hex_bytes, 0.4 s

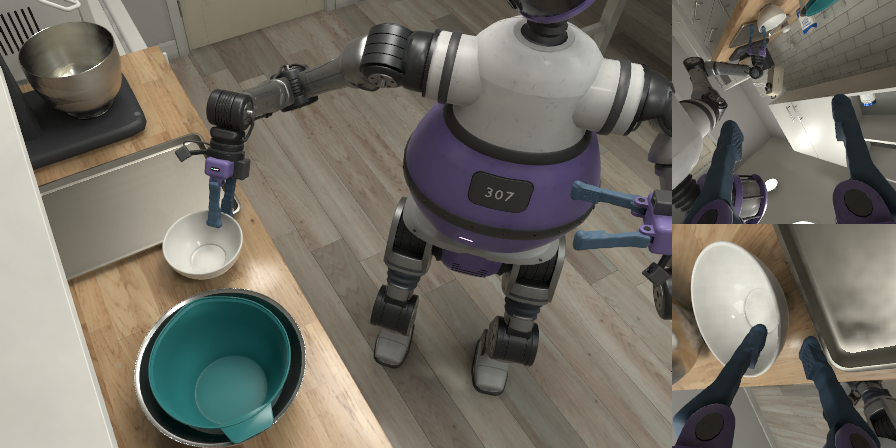R -228 914 730, -15 84 -52, 24 54 80, 39. L 348 660 528, -96 12 24, -26 -20 -94, 100. Camera 970, 0 79 61, 100 0 0

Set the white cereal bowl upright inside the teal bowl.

8027FB81D800800800FFD8008007FF800800800000
